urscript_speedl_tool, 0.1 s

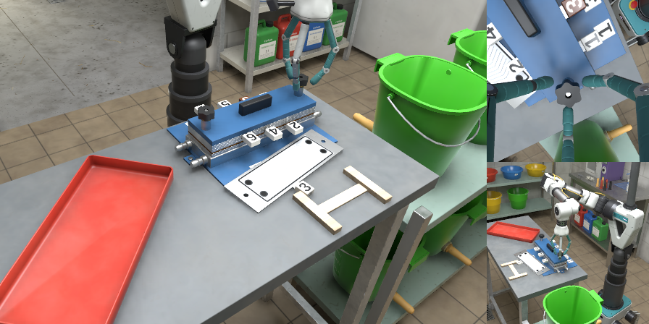R 159 479 883, 0 100 0, 40 0 92, 45, tips 0 -29 200, 25 14 200, -25 14 199. Base. Camera 587, 4 63 77, 100 -7 0

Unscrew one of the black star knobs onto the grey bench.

speedl(in_tool([0.004, 0.005, 0.005, 0.00, 0.00, 2.07]), a=5)
rq_move(190)
set_thumb([0.000, 0.000, 0.000])
set_index([0.000, 0.000, 0.000])
set_middle([0.000, 0.000, 0.000])
set_base([0.000, 0.000, 0.00])
